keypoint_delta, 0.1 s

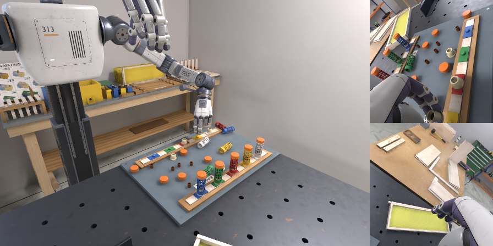R -77 41 468, 0 100 0, 65 0 -76, 96, tips 15 -12 123, 21 106 124, 4 106 125, -13 107 122, -28 104 102. L 66 449 872, 1 100 -2, 14 1 99, 10, tips 15 -33 124, 24 -57 124, 6 -60 125, -10 -40 61, -21 -40 55. Base. Camera 1378, 0 43 90, 100 -1 0

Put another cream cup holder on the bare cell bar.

R500500499t500500500 L497512508496500492498501513t502475490i497511495m499513494r500500498l500500498 B500500500
